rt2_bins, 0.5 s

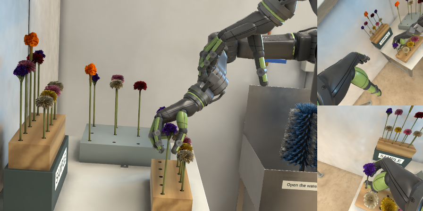R 596 105 189, 13 49 -86, 99 -16 5, 17, tips 15 31 125, 24 63 126, 6 63 125, -10 41 66, -21 39 60. L 532 337 426, 0 0 -100, -87 50 0, 96, tips 15 12 123, 21 -106 124, 4 -106 125, -13 -107 122, -28 -104 102. Base. Camera 906 1318 631, -21 -94 -26, -98 20 8

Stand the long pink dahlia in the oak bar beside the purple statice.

0 122 58 149 110 124 120 117 128 115 128 128 141 128 128 142 128 128 128 128 128 128 128 128 127 128 128 128 128 0 128 128 128 128 128 128 128 128 128 128 128 128 128 128 128 128 128 128
